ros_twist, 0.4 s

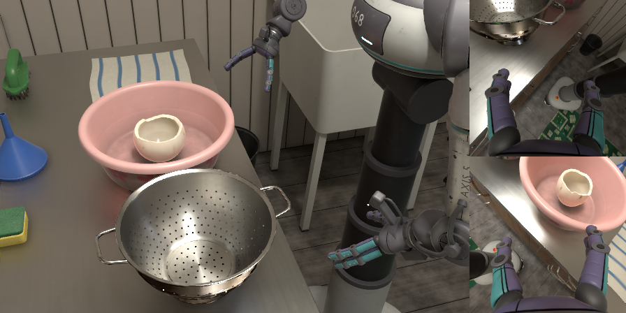R 256 -203 137, 64 42 -64, 70 -66 28, 83, tips 0 -50 96, 8 49 97, -8 49 97. L 234 271 137, 37 -65 -66, -81 -57 11, 83, tips 0 50 96, 8 -49 97, -8 -49 97. Camera 525 685 665, -21 -75 -63, -97 26 1

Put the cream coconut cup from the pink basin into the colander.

right_twist: {linear: {x: 0.000, y: 0.000, z: 0.000}, angular: {x: 0.00, y: 0.00, z: 0.00}}
right_gripper: {position: 0.083}
right_thumb: {thumb_x: 0.000, thumb_y: 0.000, thumb_z: 0.000}
right_index: {index_x: 0.000, index_y: 0.000, index_z: 0.000}
right_middle: {middle_x: 0.000, middle_y: 0.000, middle_z: 0.000}
left_twist: {linear: {x: 0.006, y: -0.009, z: 0.037}, angular: {x: 0.01, y: 0.02, z: 0.07}}
left_gripper: {position: 0.076}
left_thumb: {thumb_x: 0.000, thumb_y: -0.018, thumb_z: 0.000}
left_index: {index_x: 0.000, index_y: 0.017, index_z: 0.000}
left_middle: {middle_x: 0.000, middle_y: 0.017, middle_z: 0.000}
